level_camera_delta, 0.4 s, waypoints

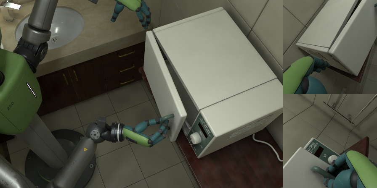R 101 838 337, 81 -10 57, 57 -1 -82, 0, tips 15 41 123, 22 52 125, 5 49 123, -12 49 121, -28 57 110. L -17 747 676, 0 100 0, -98 0 20, 96, tips 15 12 123, 21 -106 124, 4 -106 125, -13 -107 122, -28 -104 102. Camera 981, 3 89 46, 100 -3 0

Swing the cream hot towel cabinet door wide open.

R469499495501499500500t500500500i500501500m500501500r500501500l500501500 L500500500
